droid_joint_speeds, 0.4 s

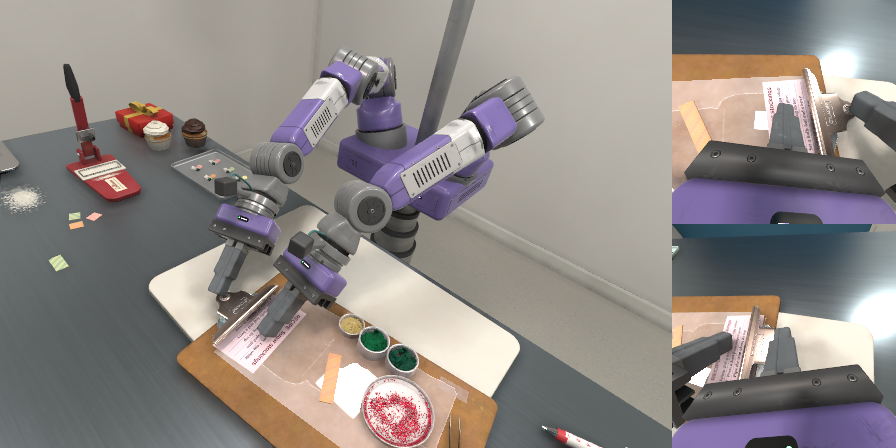R joints -31 79 -33 45 35 15 157, 756 105 52, 75 29 -59, 36 -93 0, 0. L joints 16 57 23 67 109 -22 34, 739 205 35, 71 -7 -70, -10 -99 -1, 0. Torso joints 206. Camera 971 472 499, -64 -48 -60, -67 74 12

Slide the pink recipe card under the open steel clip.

[0.00, 0.00, 0.00, 0.00, 0.00, 0.00, 0.00, 1.00, 0.00, 0.00, 0.00, 0.00, 0.00, 0.00, 0.00, 1.00, 0.000]
